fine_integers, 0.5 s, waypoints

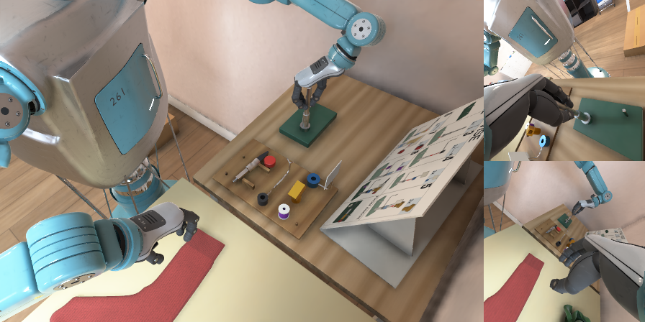R 387 -299 976, 0 0 -100, 38 93 0, 41, tips 15 19 124, 24 74 126, 6 75 125. L 528 182 899, 0 -1 -100, 88 48 0, 3, tips 15 -36 124, 24 -53 125, 6 -55 125. Base. Camera 607 -470 1507, -24 56 -79, 95 31 -7
38717,-29947,97636,6037,30808,22,4060,1535,1892,12444,2390,7425,12560,600,7480,12538,52818,18187,89913,16058,26947,-81,299,1459,-3597,12393,2371,-5321,12472,642,-5472,12500,0,0,0

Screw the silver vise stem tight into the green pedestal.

38702,-29944,97645,6067,30810,3,4073,1530,1919,12443,2387,7439,12560,603,7431,12541,52928,18298,89936,6496,30739,18,768,1443,-3387,12423,2420,-5566,12502,656,-5802,12573,7,-1,0
